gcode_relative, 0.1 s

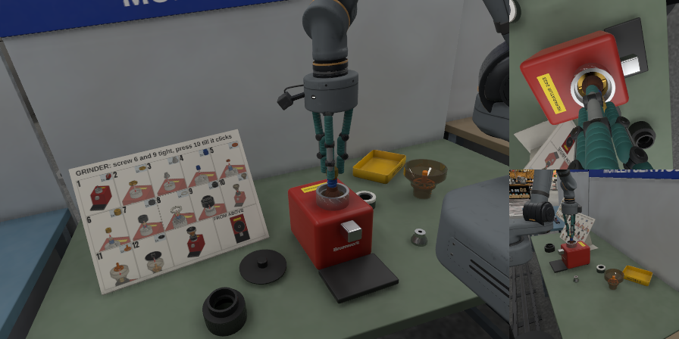R 423 187 223, 0 0 -100, -90 -45 0, 22. Base. Camera -139 465 542, 88 -18 -44, -25 -96 -12

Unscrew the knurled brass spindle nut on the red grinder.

G91 G1 X0.0 Y0.0 Z0.0 A0.0 B0.0 C12.8 S14.5
